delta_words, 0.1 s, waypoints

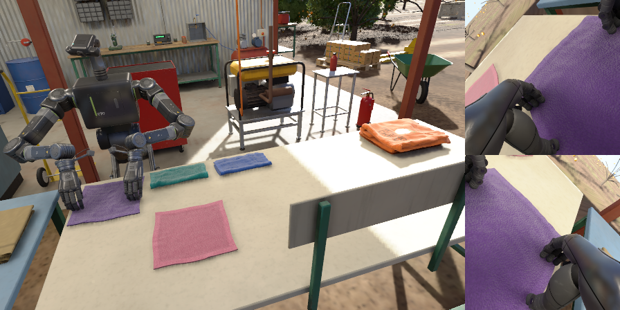R -685 699 939, 1 100 -2, 40 -2 -92, 65, tips 15 7 124, 21 86 125, 4 87 125, -12 87 122, -27 87 110. L -469 699 984, 0 100 -2, 0 2 100, 65, tips 15 -6 124, 21 -87 125, 4 -87 125, -12 -87 122, -27 -89 109. Base. Camera 1516, -3 48 88, 100 6 0

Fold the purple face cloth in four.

R left 1 down 3 tipaway 0 close 11t500505500i500494500m500495500r500495500l500499499 L down 3 tipaway 0 close 11t500494500i500506500m500505500r500504500l500503500 B500500500
